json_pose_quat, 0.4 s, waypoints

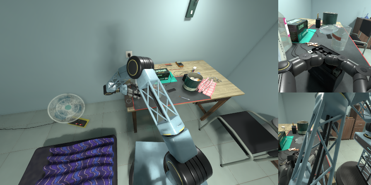R 666 245 846, 27 -95 -14, -96 -28 3, 2, tips 0 -15 158, 30 108 169, 0 10 160, -30 115 166. Base. Head 2 48. Camera 19 206 1497, 67 2 -74, 3 -100 0
{"arm": {"position": [0.666, 0.245, 0.846], "rotation": [0.404, 0.610, -0.443, 0.518], "gripper": 0.002, "thumb": [0.000, -0.015, 0.158], "index": [0.030, 0.108, 0.169], "middle": [0.000, 0.010, 0.160], "ring": [-0.030, 0.115, 0.166]}, "base": [0.000, 0.000, 0.000], "head": [0.034, 0.839]}

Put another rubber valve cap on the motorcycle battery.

{"arm": {"position": [0.666, 0.244, 0.845], "gripper": 0.005, "thumb": [0.000, -0.017, 0.158], "middle": [0.000, 0.011, 0.160], "ring": [-0.030, 0.115, 0.165]}, "head": [0.035, 0.839]}
